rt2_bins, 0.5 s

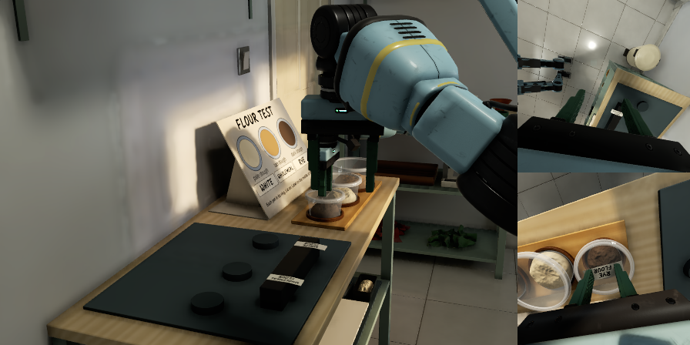R 618 -451 887, 0 0 -100, 20 98 0, 37. L 516 219 1122, 0 0 -100, 100 0 0, 66. Base. Camera 450 1000 1370, 22 -93 -28, -97 -22 -3

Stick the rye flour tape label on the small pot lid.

0 128 130 154 128 128 130 168 128 128 128 128 128 128 102 128 128 128
